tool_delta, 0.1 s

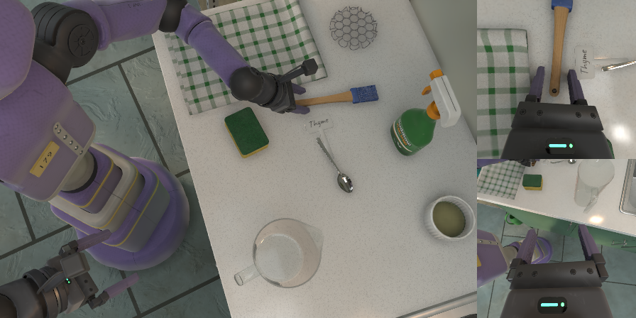R -173 674 39, 66 60 45, 59 -5 -80, 68. L 149 918 394, 71 70 11, 15 0 -99, 37. Camera 939, 1 96 27, 100 -1 0

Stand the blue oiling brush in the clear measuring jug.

R500500500500500500500 L498499503
